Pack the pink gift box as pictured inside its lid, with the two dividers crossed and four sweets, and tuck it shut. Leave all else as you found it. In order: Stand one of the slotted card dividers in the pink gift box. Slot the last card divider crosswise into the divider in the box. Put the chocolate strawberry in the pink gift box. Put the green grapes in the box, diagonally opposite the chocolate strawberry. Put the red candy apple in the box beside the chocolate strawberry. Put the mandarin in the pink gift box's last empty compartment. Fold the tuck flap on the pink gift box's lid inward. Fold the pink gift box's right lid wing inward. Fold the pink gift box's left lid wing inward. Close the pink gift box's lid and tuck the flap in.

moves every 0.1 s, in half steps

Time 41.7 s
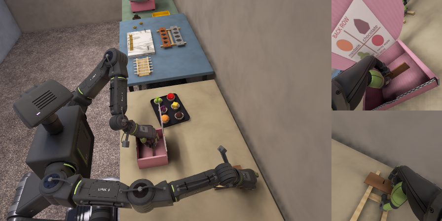C544 R557728375498597526599499513032t516514608i516579609m506544574r491540566l479539560e461683339 L459721420505600507401506485000t515460624i523447625m506447625r490457556l478458551e424635479

R497498503t500503500i500497500m500500499l500500499 Lt500501500i500499500m500499500
Rt500501499i500498500m500500501l501500500 Lt500502500i500498500m500498500
Rt500499499i500498499m500500501l501500500 Li500498500m500498500
Rt500503498i501494498m500500498r499501498l500500499 Lt500501500
Rt500503499r500500497l500500497
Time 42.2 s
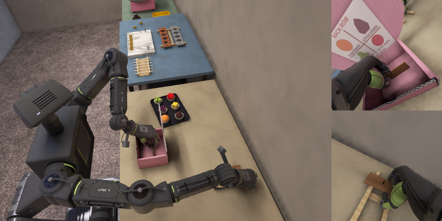C544 R557728375498597526599498514023t516519606i517572608m506544574r490540565l479539559e461684338 L459722420505600507401506485003t515463624i523445626m506444625r490457556l478458551e424635479

Rt500501500i500499500m500500501r500500501l500500501 Li500498500m500499500r500501502l500501501
Rt500503500i500498500m500500499r500500501l500501500 Lr500503503l501502505
Rm500500497r500501498l500501498 Lr500502506l500501503
Rt501504499i501496499m500500497r500500497 Lr500501504l501502505
R497496501m500500497r500500497 Lt500505500i501495500m501495500l500500503
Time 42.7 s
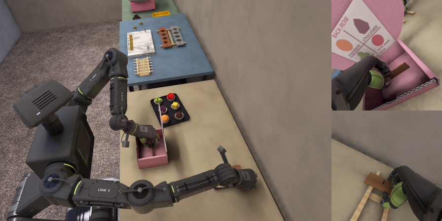C544 R557728375498597526599498514022t516521607i517571608m506544570r490541563l479540556e461684338 L459722420505600507401506485005t515463624i523443626m506443625r490460561l478460555e424635479

R497490501m500500497r500500497l500500498 Lr500500502
R497480501m500500497l500500498 Lr500500502l500500502
R496468500t500502499r500501498 Lt500502500r500500502
R496462500 Lr500500502
R497466501 Lr500500502
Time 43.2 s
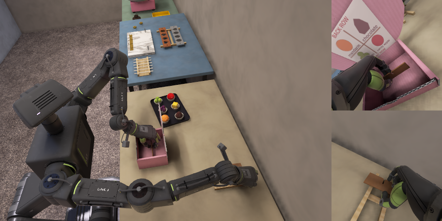C544 R557722375498597526599498514021t517522606i517571608m506544567r490541559l479540554e461681338 L459722420505600507401506485014t515468624i524438626m507439625r490460564l478460559e424635479

R497476501t499501500 Lr500500502l501501501
R497486501
hold
hold
R488492497502502505500 L497492501
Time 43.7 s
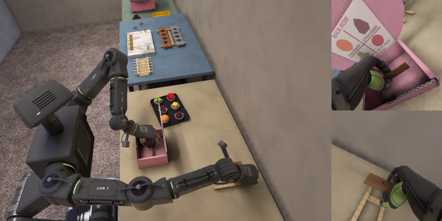C544 R557719375498597526599498514021t517521607i517571608m506544567r490541559l479540554e461679339 L459722420505600507401506485015t515468624i524438626m507439625r490460566l479461560e424635479

R475486492504506510500 L497482501
R461482484508512518500 L497462501
R449486477512516524500 L498444499
R441490474513518527500 L498434488501504496500
R440492473512518529500t500502499 L499434476503510493500
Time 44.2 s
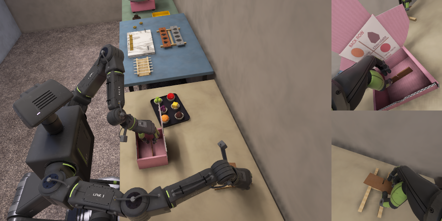C544 R546716371485592535599515503021t517521607i517571608m506544567r490541559l479540554e458677327 L459711419507600507401508486015t515468624i524438626m507439625r490460566l479461560e420631481

R438494473514516529500e482492449 L501450455506518485500e485472468
R438496473514516529500 L501468438508524480500
R436494472512516529500m500501499 L503480428509528478500
R433492473512516529500 L506486427509528478500
R431492472512518529500 L510488428509528478500
